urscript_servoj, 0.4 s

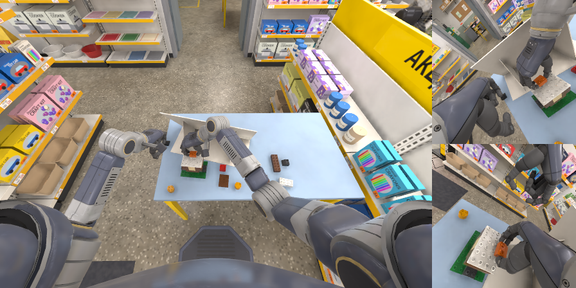R joints -18 34 -16 65 37 -73 -50, 479 110 875, 0 0 -100, 17 99 0, 31, tips 13 25 124, 24 70 125, 6 71 125, -10 43 56, -22 42 51. L joints 79 34 -86 114 31 -75 10, 455 230 952, 1 0 -100, -98 19 -1, 24, tips 17 -20 107, 17 -74 108, 6 -44 74, -9 -41 66, -21 -39 60. Torso joints 663. Base. Head 0 56. Camera 104 2 1512, 56 0 -83, 0 -100 0
servoj([-0.3166, 0.5945, -0.2813, 1.1296, 0.6418, -1.2671, -0.8733]) # right
rq_move(174) # right
set_thumb([0.013, 0.025, 0.124]) # right
set_index([0.024, 0.070, 0.125]) # right
set_middle([0.006, 0.071, 0.125]) # right
set_ring([-0.010, 0.043, 0.056]) # right
set_little([-0.022, 0.042, 0.051]) # right
servoj([1.3731, 0.5986, -1.4968, 1.9815, 0.5325, -1.3020, 0.1807]) # left
rq_move(192) # left
set_thumb([0.017, -0.020, 0.107]) # left
set_index([0.017, -0.074, 0.108]) # left
set_middle([0.006, -0.044, 0.074]) # left
set_ring([-0.009, -0.041, 0.066]) # left
set_little([-0.021, -0.039, 0.060]) # left
set_torso([0.663])
set_base([0.000, 0.000, 0.0000])
set_head([0.0010, 0.9766])

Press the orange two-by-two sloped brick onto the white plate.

servoj([-0.3211, 0.6141, -0.2814, 1.1586, 0.6396, -1.3028, -0.8422]) # right
rq_move(139) # right
set_thumb([0.014, 0.017, 0.124]) # right
set_index([0.024, 0.076, 0.125]) # right
set_middle([0.006, 0.075, 0.125]) # right
set_ring([-0.010, 0.041, 0.062]) # right
set_little([-0.022, 0.040, 0.057]) # right
servoj([1.4142, 0.6033, -1.5030, 1.9861, 0.5529, -1.3007, 0.1486]) # left
set_index([0.016, -0.074, 0.108]) # left
set_middle([0.007, -0.044, 0.074]) # left
set_ring([-0.010, -0.041, 0.065]) # left
set_little([-0.021, -0.040, 0.059]) # left
set_base([0.000, 0.000, -0.0003])
